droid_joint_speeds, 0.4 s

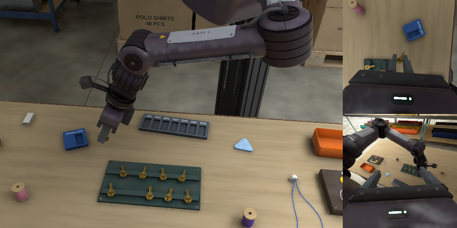R joints 82 40 -41 138 -65 8 -64, 316 71 438, 13 87 -48, 99 -15 -1, 110. L joints 90 56 -105 103 -53 -9 -86, 544 204 83, 33 -21 -92, -63 -77 -5, 17. Torso joints 725. Camera 731 848 721, -39 -65 -65, -86 51 2

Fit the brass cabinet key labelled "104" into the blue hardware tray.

[0.00, 0.00, 0.00, 0.00, 0.00, 0.00, 0.00, 0.00, 0.00, -0.44, -0.04, -0.49, -0.04, 0.42, -0.63, 0.87, 0.000]
